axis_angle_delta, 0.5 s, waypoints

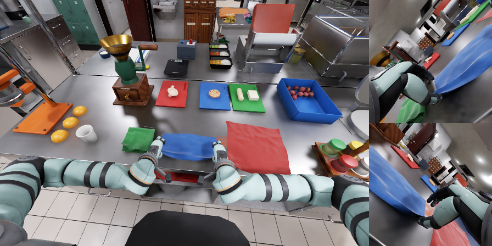R 401 -86 897, 43 1 -90, 90 1 43, 37, tips 13 15 104, 18 64 105, 3 65 105. L 401 137 895, 43 -2 -90, -90 1 -43, 36, tips 13 -15 104, 18 -64 105, 3 -64 106. Base. Head 6 46. Camera 108 8 1425, 64 7 -76, 10 -100 -1

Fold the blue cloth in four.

right position: 1.2 0.8 3.1; rotation: -0.15 0.61 0.78 15.6; gripper: 4.9; thumb: 0.0 -0.7 0.0; index: 0.0 0.6 0.0; middle: 0.0 0.6 0.0
left position: -0.3 -1.0 3.2; rotation: 0.18 0.60 -0.78 15.1; gripper: 4.9; thumb: 0.0 0.7 0.0; index: 0.0 -0.7 0.0; middle: 0.0 -0.7 0.0
base: 0.0 0.0 0.0
head: 0.1 0.0
